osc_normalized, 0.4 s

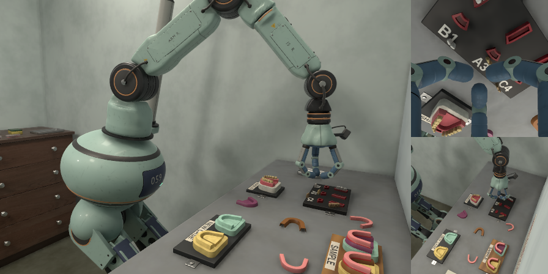R 524 24 782, 6 -2 -100, 9 -100 3, 16, tips 0 -16 133, 14 8 133, -14 8 133. Base. Camera 464 -772 1008, -32 93 -16, 95 33 2

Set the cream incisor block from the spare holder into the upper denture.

[0.008, -0.071, -0.071, -0.010, -0.005, -0.155, 0.78, 0.000, 0.000, 0.000, 0.000, 0.000, 0.000, 0.000, 0.000, 0.000, 0.000, 0.000, 0.000]
